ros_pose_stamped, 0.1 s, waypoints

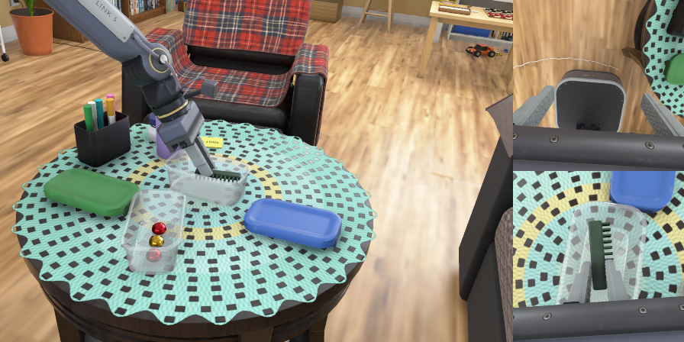R 553 -507 55, 12 -48 -87, -97 -24 0, 17. L 445 -25 280, 0 0 -100, 0 -100 0, 110. Camera -182 -844 522, 82 26 -50, 34 -94 7
right_pose: {position: {x: 0.5529, y: -0.5066, z: 0.0552}, orientation: {x: 0.761, y: -0.595, z: 0.201, w: 0.159}}
right_gripper: {position: 0.0170}
left_pose: {position: {x: 0.4448, y: -0.0253, z: 0.2800}, orientation: {x: -1.000, y: 0.000, z: 0.001, w: 0.001}}
left_gripper: {position: 0.1100}

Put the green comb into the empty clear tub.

right_pose: {position: {x: 0.5528, y: -0.5065, z: 0.0407}, orientation: {x: 0.762, y: -0.595, z: 0.202, w: 0.159}}
right_gripper: {position: 0.0124}
left_pose: {position: {x: 0.4448, y: -0.0256, z: 0.2797}, orientation: {x: -1.000, y: 0.000, z: 0.000, w: 0.001}}
